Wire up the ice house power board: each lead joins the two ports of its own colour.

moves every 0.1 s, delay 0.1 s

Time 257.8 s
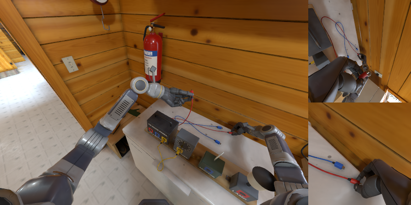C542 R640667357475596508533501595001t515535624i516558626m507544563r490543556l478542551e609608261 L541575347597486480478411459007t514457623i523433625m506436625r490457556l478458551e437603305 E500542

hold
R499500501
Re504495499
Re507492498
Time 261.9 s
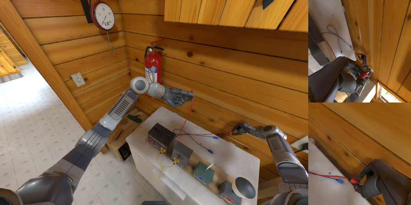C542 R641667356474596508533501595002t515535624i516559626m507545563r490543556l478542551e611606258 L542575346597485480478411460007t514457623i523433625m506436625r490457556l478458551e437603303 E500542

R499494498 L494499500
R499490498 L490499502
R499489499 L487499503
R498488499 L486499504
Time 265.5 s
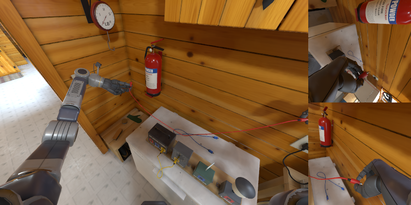C542 R652583318461590519504481598002t515535624i516559626m507545563r490543556l478542551e625578235 L463584381597485480479411460007t514457623i523433625m506436625r490457556l478458551e415588304 E500542

hold
hold
hold
hold
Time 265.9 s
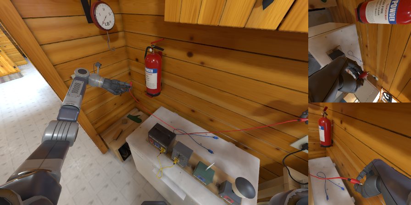C542 R652583318461590519504481598002t515535624i516559626m507545563r490543556l478542551e625578235 L463584381597485480479411460007t514457623i523433625m506436625r490457556l478458551e415588304 E500542

hold
hold
hold
hold
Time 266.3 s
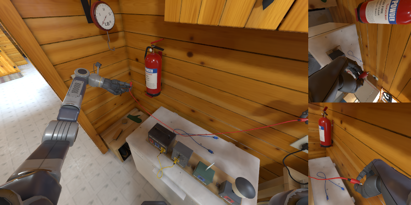C542 R652583318461590519504481598002t515535624i516559626m507545563r490543556l478542551e625578235 L463584381597485480479411460007t514457623i523433625m506436625r490457556l478458551e415588304 E500542

hold
hold
hold
hold
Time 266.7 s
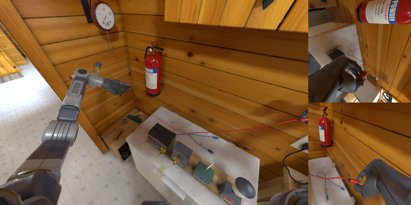C542 R652583318461590519504481598002t515535624i516559626m507545563r490543556l478542551e625578235 L463584381597485480479411460007t514457623i523433625m506436625r490457556l478458551e415588304 E500542

hold
hold
hold
B500501499
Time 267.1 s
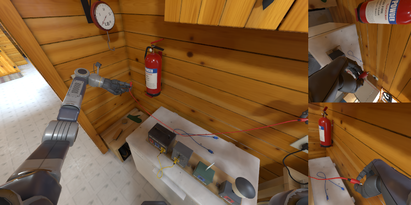C542 R652583318461590519504481598002t515535624i516559626m507545563r490543556l478542551e625578235 L463584381597485480479411460007t514457623i523433625m506436625r490457556l478458551e415588304 E500542

B499506492
B496514479
B493524465
B491532453
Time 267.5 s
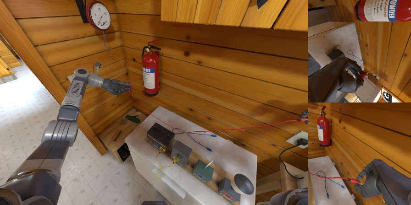C542 R651583318461590518504482598002t515535624i516559626m507545563r490543556l478542551e625578236 L463585381597486480479411460007t514457623i523433625m506436625r490457556l478458551e413587302 E500542

B489539443
L496499497 B488545435
R498499499501500500500 B488549430
R499500501t502509497i501492498 B488550428
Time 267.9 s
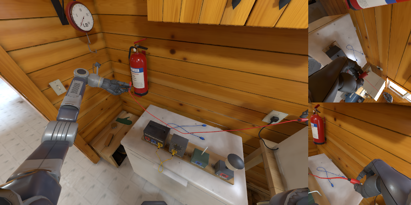C542 R651582318461590519504481598002t515535624i516559626m507545563r490543556l478542551e627579239 L462584381597485480478411459007t514457623i523433625m506436625r490457556l478458551e414588303 E500542

B488549428
B488547431
B489543437
B490537445
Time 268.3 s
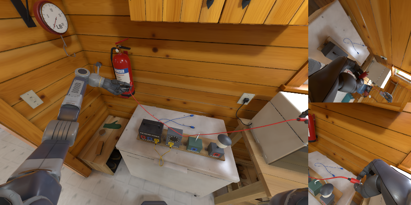C542 R652583319461590520504481598001t516536624i516560626m507545563r490543556l478542551e628579239 L463584382597485480478411460007t514457623i523433625m506436625r490457556l478458551e416587303 E500542

B492530455
B494521468
B496512482
hold
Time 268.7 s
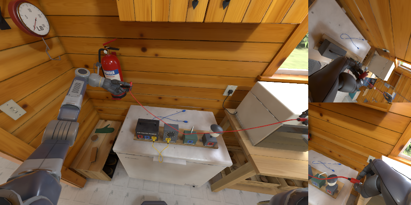C542 R652582319462590520504480598001t516536624i516560626m507545563r490543556l478542551e627579237 L464584382597485480478411460007t514457623i523433625m506436625r490457556l478458551e416587304 E500542

hold
hold
hold
hold
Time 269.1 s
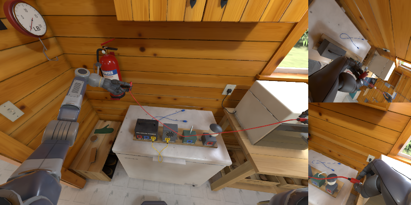C542 R651583319461590519504481598001t516536624i516560626m507545563r490543556l478542551e625579234 L463585381597486480479411460007t514457623i523433625m506436625r490457556l478458551e414587303 E500542

Rt500508498i501490497
hold
hold
hold
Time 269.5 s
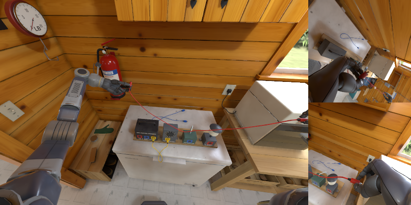C542 R652582318461590520504481598002t515536624i516559626m507545563r490543556l478542551e626579235 L463584381597485480478411460007t514457623i523433625m506436625r490457556l478458551e415588304 E500542

hold
hold
hold
hold
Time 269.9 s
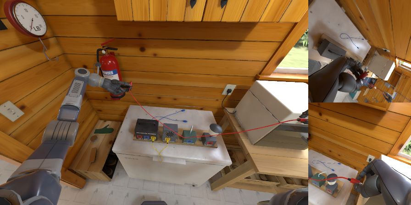C542 R652583318461590519504481598002t515536624i516559626m507545563r490543556l478542551e625579234 L463584381597486480479411460007t514457623i523433625m506436625r490457556l478458551e414587304 E500542

hold
hold
hold
hold
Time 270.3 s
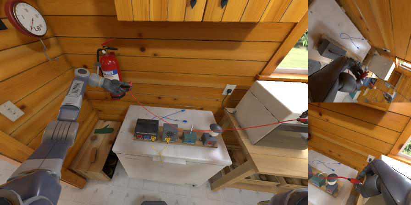C542 R652583318461590519504481598002t515536624i516559626m507545563r490543556l478542551e625579235 L463584381597485480478411460007t514457623i523433625m506436625r490457556l478458551e415587304 E500542

hold
hold
hold
hold
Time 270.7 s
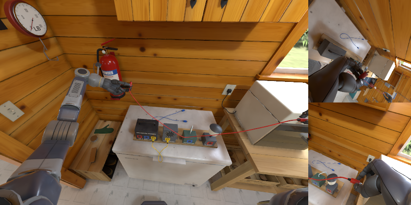C542 R652583318461590519504481598002t515536624i516559626m507545563r490543556l478542551e625579235 L463584381597485480479411460007t514457623i523433625m506436625r490457556l478458551e415587304 E500542

hold
hold
hold
hold
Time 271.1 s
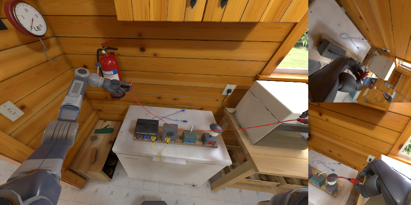C542 R652583318461590519504481598002t515536624i516559626m507545563r490543556l478542551e625579235 L463584381597485480479411460007t514457623i523433625m506436625r490457556l478458551e415587304 E500542

hold
hold
hold
hold
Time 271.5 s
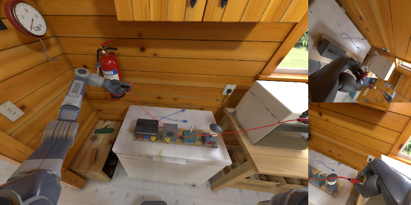C542 R652583318461590519504481598002t515536624i516559626m507545563r490543556l478542551e625579235 L463584381597485480479411460007t514457623i523433625m506436625r490457556l478458551e415587304 E500542

hold
hold
hold
hold
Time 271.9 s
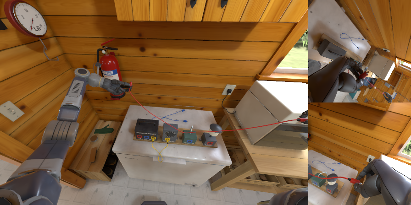C542 R652583318461590519504481598002t515536624i516559626m507545563r490543556l478542551e625579235 L463584381597485480479411460007t514457623i523433625m506436625r490457556l478458551e415587304 E500542

hold
hold
hold
hold
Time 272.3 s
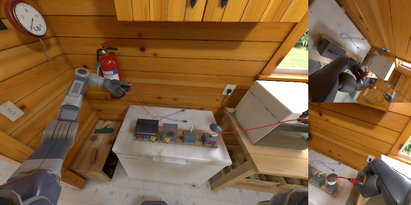C542 R652583318461590519504481598002t515536624i516559626m507545563r490543556l478542551e625579235 L463584381597485480479411460007t514457623i523433625m506436625r490457556l478458551e415587304 E500542

hold
hold
hold
hold
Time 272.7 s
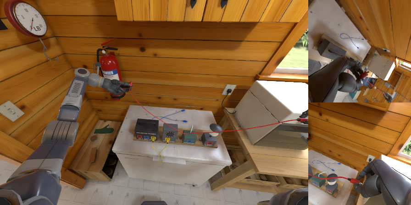C542 R652583318461590519504481598002t515536624i516559626m507545563r490543556l478542551e625579235 L463584381597485480479411460007t514457623i523433625m506436625r490457556l478458551e415587304 E500542

hold
hold
hold
hold
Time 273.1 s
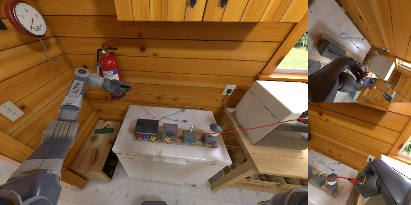C542 R652583318461590519504481598002t515536624i516559626m507545563r490543556l478542551e625579235 L463584381597485480479411460007t514457623i523433625m506436625r490457556l478458551e415587304 E500542

Rt500508497
R495502497500499500500 L499503495500500501500
R485508495500497500500 L499513487499499503500
R475516494501495499500 L498523480498499505500
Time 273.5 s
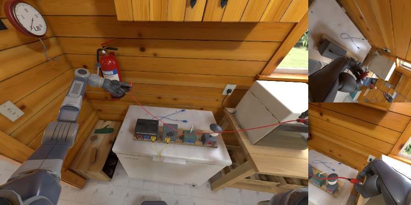C542 R650584318461590519503481598002t515536624i516559626m507545563r490543556l478542551e625579234 L463586380597487480480411460007t514457623i523433625m506436625r490457556l478458551e414588303 E500542

R465522495501492499500 L498532475497498508500
R459526497501489499500e489527493 L500538472496498510500
R457528500501488498500i502491497e489525495 L501540473496498511500
R457529503501489498500t500510497i502489497e488525498 L501541475496498511500
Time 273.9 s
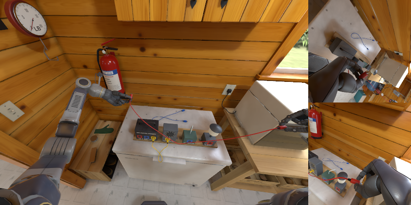C542 R635594317461591515490479597002t515536624i516559626m507545563r490543556l478542551e621590231 L464601370599498484493407464007t514457623i523433625m506436625r490457556l478458551e411601294 E500542

R457529504501489499500t500512496i502487496e488524502 L501541476496498511500
R458529505501488499500t500509497i501491497e487523502 L502541477496498512500
R458529505501488499500e488521504 L502540479495498512500
R458529506501488499500e487520505 L502540480495498512500
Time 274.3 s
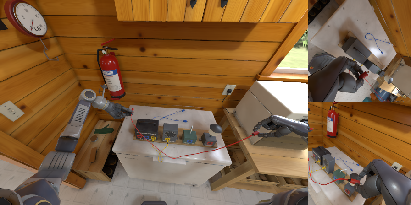C542 R616608319461591509472478594002t514536624i516559626m507545563r490543556l478542551e616601230 L465620360598515487511405470007t514457623i523433625m506436625r490457556l478458551e410611284 E500542

R458529506501488499500e487519506 L502541480496498512500
R458529506501488499500t501508497e487518507 L502541482496497512500
R459530507501489498500e487518508 L503542483496497511500
R459530508502489498500e487516508 L503542484496498511500
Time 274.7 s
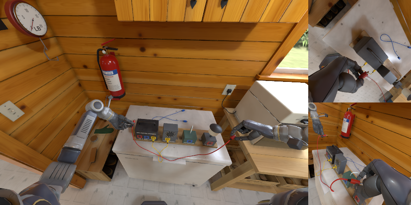C542 R598621322461592503455478587002t514536624i516559626m507545563r490543556l478542551e610610232 L466639352594531490529407477007t514457623i523433625m506436625r490457556l478458551e411617277 E500542

R459530507501489499500 L503542486496498511500
R460531507501489499500t502510497 L503542488496498511500t503482492i499512497m500509496e505506494
R461532507501489499500t502509498 L503543490496498511500t503485494i499510498m500508497e505505497
R462533507501490499500t502510497 L503544492496497511500t503484493i499511497e507505499
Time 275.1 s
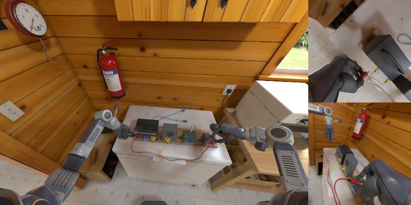C542 R580635325463593498441478577002t514535624i516559626m507545563r490543556l478542551e604617236 L468659347588546490544412484007t514457623i523433625m506437625r490457556l478458551e414622272 E500542

R463534507501490499500 L504545495496497511500t503483493e509503503
R466533506501491498500 L505543498497498509500t503480491i499512496m500510496
R471531505501493499500t502511496i502489496 L504539501497499507500t504478489i498513496m500511495
R476526503501494499500t502513496i502486496 L503533504498499506500t504477489i498514496m500512495
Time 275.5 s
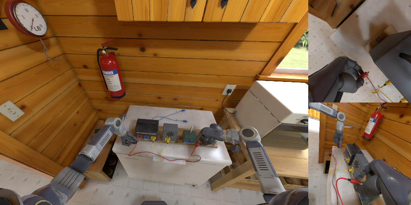C542 R565651328465594494430478568002t515536624i516559626m507545563r490543556l478542551e598622240 L469679346581557490557418491007t515457623i524434625m506437625r490457556l478458551e418623272 E500542

R483521501501496499500t502512496i502487496 L502525506499499505500
R489514500501498500500t501510497i501489497 L501517505500499503500
R495506499t501508498i501491497 Lt503478490i498513496m499511496
L500501499t502484493i499510497m499508497
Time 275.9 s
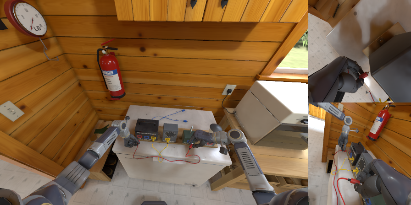C542 R558659329466594493426478563001t515536624i516559626m507545563r490543556l478542551e594624242 L470690348578562489562422493006t515457623i524434625m507437625r490457556l478458551e422623277 E500542

hold
R500499499i501492497
Li498510497
hold
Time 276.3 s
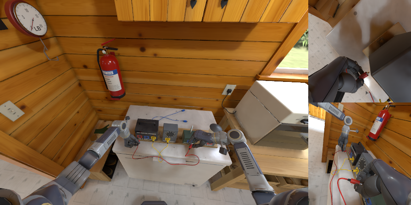C542 R559659330466594493426478564002t515535624i516559626m507545563r490543556l478542551e594625243 L470690348578562490562422493007t514457623i524434625m506437625r490457556l478458551e422623277 E500542

R501500499 L501499499
hold
hold
L500499499
